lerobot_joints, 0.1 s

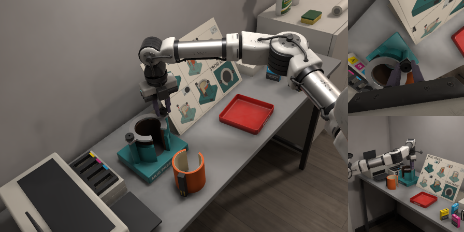R joints 11 101 -94 73 -79 90 60, 796 270 165, 1 0 -100, 3 -100 0, 27. Torso joints 619. Base. Camera 43 439 816, 72 -20 -66, -36 -93 -12
{"j1.pos": 10.7, "j2.pos": 100.8, "j3.pos": -93.8, "j4.pos": 73.1, "j5.pos": -78.9, "j6.pos": 89.6, "j7.pos": 60.3, "grip.pos": 24, "t1.pos": 619.1, "forward.pos": 0.0, "left.pos": 0.0, "turn_left.pos": 0.0}

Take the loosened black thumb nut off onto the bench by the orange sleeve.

{"j1.pos": 10.6, "j2.pos": 99.9, "j3.pos": -92.4, "j4.pos": 72.7, "j5.pos": -80.1, "j6.pos": 90.9, "j7.pos": 28.8, "grip.pos": 0, "t1.pos": 619.2, "forward.pos": -0.1, "left.pos": 0.0, "turn_left.pos": 0.0}
